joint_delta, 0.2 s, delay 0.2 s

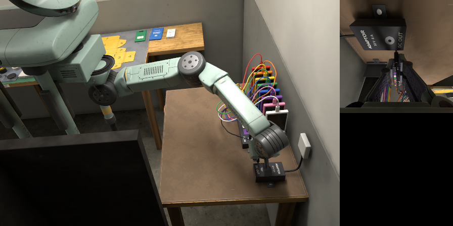R joints -5 104 112 64 82 104 29, 800 -140 833, -7 51 -86, -99 -13 0, 10. Torso joints 619. Base. Camera 720 -830 1665, -22 72 -66, 97 17 -15

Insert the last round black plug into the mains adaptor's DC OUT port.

R447507454551479441489490 B500500500
